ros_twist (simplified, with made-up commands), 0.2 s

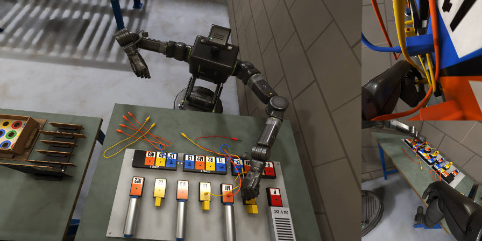R 422 -321 984, -19 18 -96, 71 71 0, 12, tips 17 28 106, 17 66 108, 7 44 74, -10 40 66, -21 39 59. L 854 398 872, 64 58 -51, -70 71 -8, 0, tips 15 -36 106, 18 -57 109, 7 -45 63, -10 -43 56, -22 -42 51. Base. Camera 1040 27 1742, -47 -9 -88, -32 94 8

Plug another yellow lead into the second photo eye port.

right_twist: {linear: {x: 0.000, y: 0.000, z: 0.000}, angular: {x: 0.00, y: 0.00, z: 0.00}}
right_gripper: {position: 0.012}
right_thumb: {thumb_x: 0.000, thumb_y: 0.000, thumb_z: 0.000}
right_index: {index_x: 0.000, index_y: 0.000, index_z: 0.000}
right_middle: {middle_x: 0.000, middle_y: 0.000, middle_z: 0.000}
right_ring: {ring_x: 0.000, ring_y: 0.000, ring_z: 0.000}
right_little: {little_x: 0.000, little_y: 0.000, little_z: 0.000}
left_twist: {linear: {x: 0.001, y: 0.003, z: -0.012}, angular: {x: 0.00, y: 0.00, z: 0.00}}
left_gripper: {position: 0.000}
left_thumb: {thumb_x: 0.000, thumb_y: 0.000, thumb_z: 0.000}
left_index: {index_x: 0.000, index_y: 0.000, index_z: 0.000}
left_middle: {middle_x: 0.000, middle_y: 0.000, middle_z: 0.000}
left_ring: {ring_x: 0.000, ring_y: 0.000, ring_z: 0.000}
left_little: {little_x: 0.000, little_y: 0.000, little_z: 0.000}
cmd_vel: {linear: {x: 0.000, y: 0.000}, angular: {z: 0.00}}
